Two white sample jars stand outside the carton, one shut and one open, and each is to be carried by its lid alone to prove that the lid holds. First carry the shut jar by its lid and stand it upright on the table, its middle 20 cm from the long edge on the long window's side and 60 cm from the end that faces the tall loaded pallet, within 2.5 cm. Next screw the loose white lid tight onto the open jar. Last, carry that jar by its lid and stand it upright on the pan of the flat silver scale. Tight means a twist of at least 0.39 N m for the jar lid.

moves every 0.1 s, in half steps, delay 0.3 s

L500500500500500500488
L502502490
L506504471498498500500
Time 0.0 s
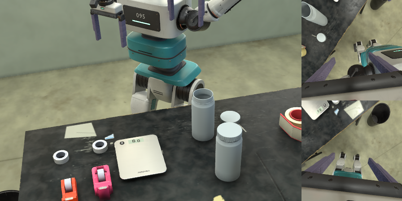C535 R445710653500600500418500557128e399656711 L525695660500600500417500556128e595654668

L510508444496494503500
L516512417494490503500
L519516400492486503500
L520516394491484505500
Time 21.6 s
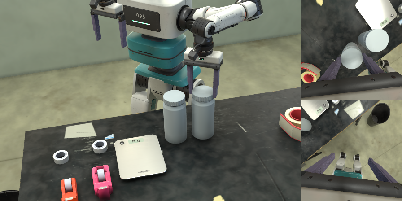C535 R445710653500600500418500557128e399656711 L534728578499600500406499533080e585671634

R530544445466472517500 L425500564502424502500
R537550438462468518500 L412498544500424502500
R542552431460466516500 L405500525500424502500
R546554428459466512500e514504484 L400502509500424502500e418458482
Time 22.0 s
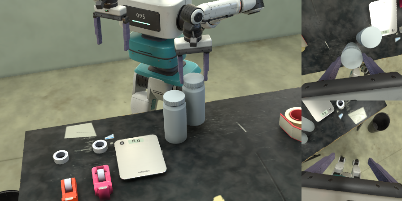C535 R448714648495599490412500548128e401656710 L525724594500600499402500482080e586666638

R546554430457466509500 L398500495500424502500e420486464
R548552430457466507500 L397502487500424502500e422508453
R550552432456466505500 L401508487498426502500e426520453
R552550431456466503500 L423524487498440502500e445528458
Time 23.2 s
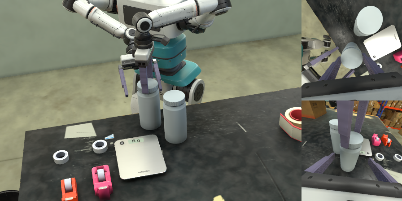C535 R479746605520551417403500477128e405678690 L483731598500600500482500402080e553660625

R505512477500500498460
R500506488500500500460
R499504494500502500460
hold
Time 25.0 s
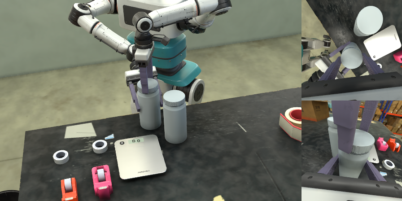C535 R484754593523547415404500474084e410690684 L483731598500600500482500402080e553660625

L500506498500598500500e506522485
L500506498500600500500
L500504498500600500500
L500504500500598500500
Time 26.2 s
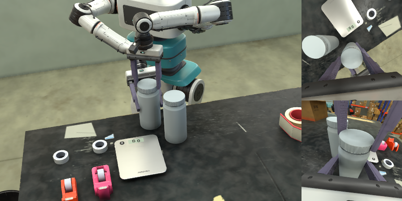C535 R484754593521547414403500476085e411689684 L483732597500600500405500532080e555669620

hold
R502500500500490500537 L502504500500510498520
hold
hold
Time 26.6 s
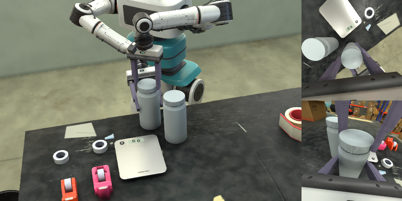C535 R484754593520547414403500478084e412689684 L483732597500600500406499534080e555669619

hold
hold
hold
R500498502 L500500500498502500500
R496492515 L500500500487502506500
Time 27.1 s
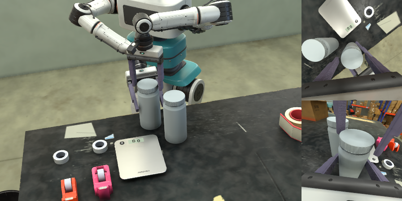C535 R484754593522547415403500475105e411689684 L483732597500600500407500537100e555669619

R492484529 L500498500474500512500
R488470552 L498496500466500515500e547502513
R483462571 L498498498462500516500
R480458578 L498498498464500516500
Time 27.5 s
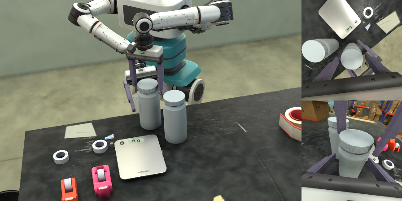C535 R484753594523547415404500473121e409689685 L483732597499600496408500539100e556669620

R479458574 L498498500470500513500
R485468559 L498498500483500509500
R490480540 L500500500494500503460
R495490519e496484511 L502502498500500500460
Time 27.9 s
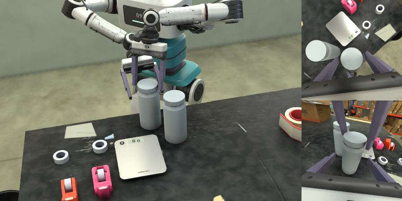C535 R480746608523547415404500473121e402682691 L483732597488594469408500538100e566669623

Re501490504 L500502500502500500460
L500500500
L500500500500500500460
L500500500500500498490
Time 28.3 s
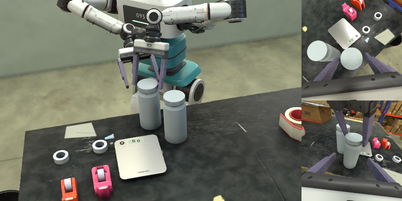C535 R478740617523547415404500473121e397676696 L482731597484591462408500538100e568669624

L500500500500500498490
L500500500500500500490
hold
hold
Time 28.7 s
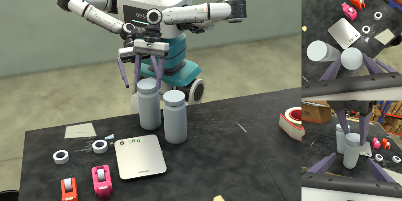C535 R478740617523547415404500473121e398676696 L482731597484591462408500538079e568669624

hold
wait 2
L500482500
L497464496
L492452473e490492500
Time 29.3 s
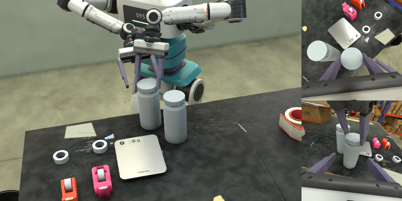C535 R478740617523547415404500473121e398676696 L482731597484591462408500538079e568669624

L486452446
L480470422500502500500
L478490408
L481500400498502500500
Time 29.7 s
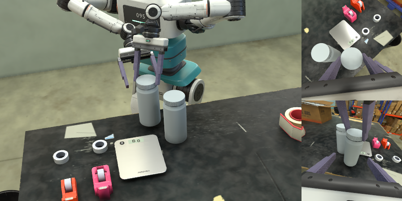C535 R478740617523547415404500473121e398676696 L482725595484591462408500538079e567667624

L482500397e463514481
L484500397e459518480
L486500397498502500500
L488500397
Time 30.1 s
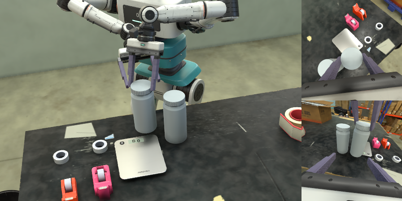C535 R478740617523547415404500473121e398676696 L478721576484592464408500540079e560667622

L489502401
L490516419496500501500
L493530442
L497530470
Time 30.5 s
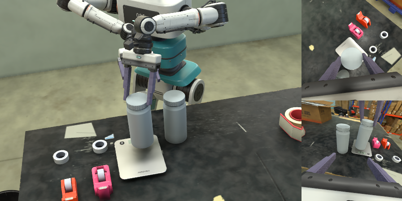C535 R478740617523547415404500473121e398676696 L475721554484592464409500541079e548670618

L498522490
hold
L500504500
hold
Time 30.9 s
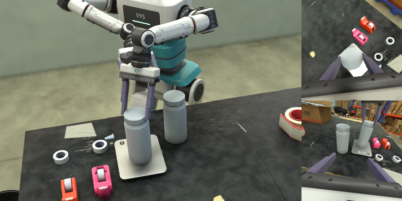C535 R478741617523547415404500473121e398676696 L473726541484592463409500541079e540674615

hold
L500504500500502500531
hold
hold
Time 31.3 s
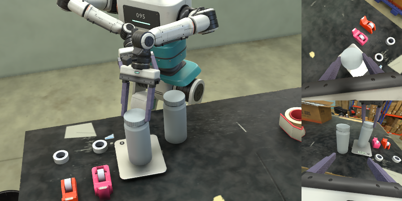C535 R478740617523547415404500473121e398676696 L473727541484591463409500541079e540674615

hold
hold
hold
hold
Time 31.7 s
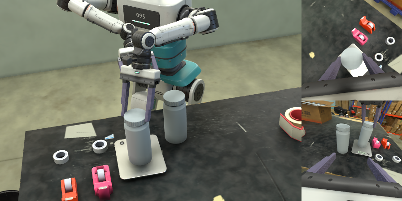C535 R478740617523547415404500473121e398676696 L473727541483591463409500542079e541674615

hold
hold
L500500500
L500498502
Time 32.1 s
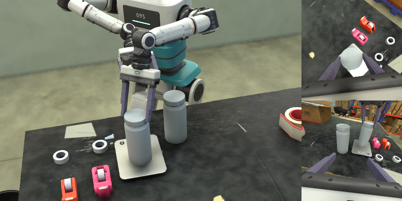C535 R478740617523547415404500473121e398676696 L473727541483591463409500542093e541674615

L503486506
L506468513
L512446528e522482509
L521434543
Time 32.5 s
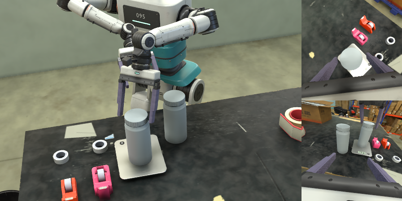C535 R478740617523547415404500473121e398676696 L473728541483591463409500542110e541674615

L527438559
L530452566
L525468555
L518480538
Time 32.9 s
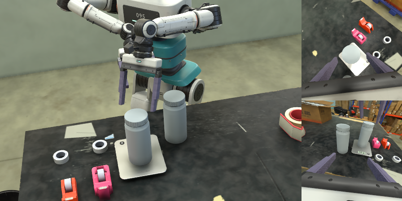C535 R478740617523547415404500473121e398676696 L477715548483591463409500542110e549668618

L509492519
hold
hold
hold
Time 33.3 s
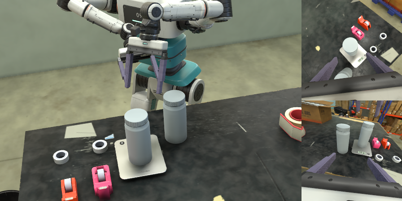C535 R478740617523547415404500473121e398676696 L481709558483591462409500542110e555666621

hold
hold
L500500500
hold
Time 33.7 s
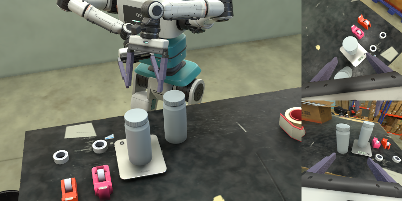C535 R478740617523547415404500473121e398676696 L482709559483591463409500542110e555666621

hold
hold
hold
hold
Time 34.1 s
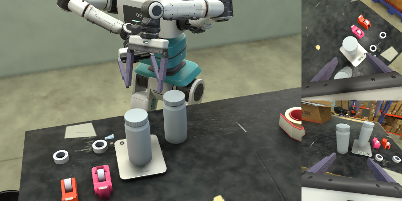C535 R478740617523547415404500473121e398676696 L482709559483591463409500542110e555666621

hold
hold
hold
hold
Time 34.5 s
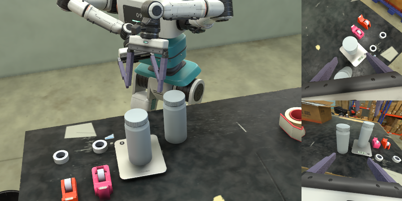C535 R478740617523547415404500473121e398676696 L482709559483591463409500542110e555666621

done
